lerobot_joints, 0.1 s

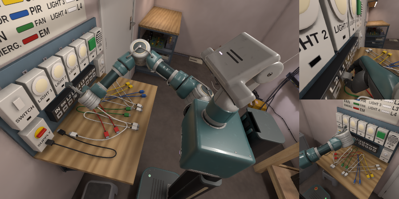R joints 106 27 -128 93 -129 85 -2, 675 -187 125, 67 -2 -74, 3 -100 5, 8, tips 13 34 123, 15 69 126, 6 45 62, -10 43 56, -22 42 51. Torso joints 700. Base. Camera 253 312 738, 3 -71 -71, -97 -19 15
{"j1.pos": 105.7, "j2.pos": 26.7, "j3.pos": -127.7, "j4.pos": 93.4, "j5.pos": -129.0, "j6.pos": 85.1, "j7.pos": -2.1, "grip.pos": 8, "thumb_x.pos": 13.2, "thumb_y.pos": 34.1, "thumb_z.pos": 122.9, "index_x.pos": 15.5, "index_y.pos": 68.8, "index_z.pos": 126.2, "middle_x.pos": 6.4, "middle_y.pos": 44.9, "middle_z.pos": 62.4, "ring_x.pos": -10.2, "ring_y.pos": 42.9, "ring_z.pos": 56.0, "little_x.pos": -21.8, "little_y.pos": 41.9, "little_z.pos": 50.6, "t1.pos": 700.5, "forward.pos": 0.0, "left.pos": 0.0, "turn_left.pos": 0.0}

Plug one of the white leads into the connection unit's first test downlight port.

{"j1.pos": 107.6, "j2.pos": 28.1, "j3.pos": -127.5, "j4.pos": 98.3, "j5.pos": -128.7, "j6.pos": 87.6, "j7.pos": -0.6, "grip.pos": 10, "thumb_x.pos": 13.0, "thumb_y.pos": 33.0, "thumb_z.pos": 122.9, "index_x.pos": 14.4, "index_y.pos": 70.7, "index_z.pos": 126.2, "middle_x.pos": 6.3, "middle_y.pos": 44.5, "middle_z.pos": 62.7, "ring_x.pos": -10.5, "ring_y.pos": 42.4, "ring_z.pos": 55.7, "little_x.pos": -21.4, "little_y.pos": 41.9, "little_z.pos": 50.5, "t1.pos": 700.6, "forward.pos": 0.1, "left.pos": -0.1, "turn_left.pos": 0.0}
